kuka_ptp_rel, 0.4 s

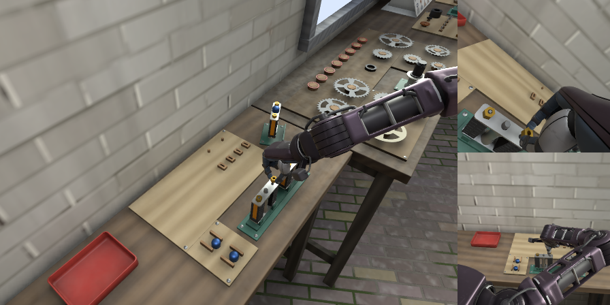R joints 107 43 -123 107 58 -50 75, 553 -142 985, 0 0 -100, 100 10 0, 3, tips 13 28 104, 13 49 105, 6 38 53, -8 35 47, -18 35 43. Torso joints 694. Base. Camera 263 254 1536, 53 -47 -70, -66 -75 1

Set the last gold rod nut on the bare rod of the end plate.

PTP_REL {A1 -0.47, A2 -0.18, A3 -0.02, A4 -0.62, A5 -0.19, A6 0.38, A7 -0.12}
GRIP(0.2)
